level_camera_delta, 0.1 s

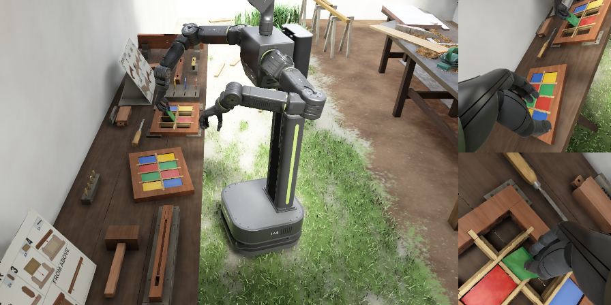R -306 995 1886, 54 84 2, -83 53 -19, 0, tips 13 33 104, 18 46 105, 3 45 105, -10 42 102, -23 43 92. L -50 808 1396, 0 100 0, 87 0 -49, 39, tips 13 -14 105, 17 -65 106, 3 -65 105, -11 -66 102, -23 -68 92. Base. Camera 1076, 1 55 83, 100 -2 0

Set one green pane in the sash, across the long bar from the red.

R500501500500500500503t500498500i500501500m500502500r500502500l500503500 L500500500500500500501t500500500m500500500r500500500l500500500 B500500500
